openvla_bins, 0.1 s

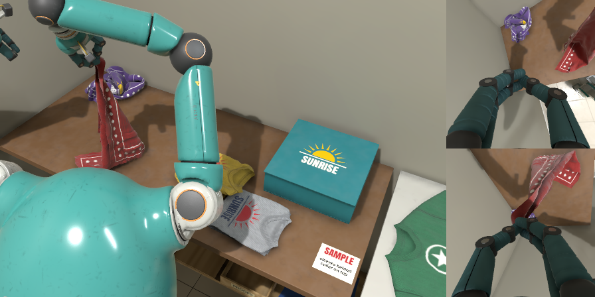R -330 -232 1028, 7 22 97, -77 63 -8, 0, tips 0 -6 145, 12 -1 145, -12 5 148. L -550 -252 1051, 7 23 97, 62 75 -22, 0, tips 0 5 143, 12 0 145, -12 -1 145. Base. Camera 897, 0 -74 -68

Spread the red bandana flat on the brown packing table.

128 128 128 128 128 128 0 128 128 128 128 128 128 128 128 128 128 128 128 128 128 128 0 128 129 128 128 127 128 128 128 128 128 128 128
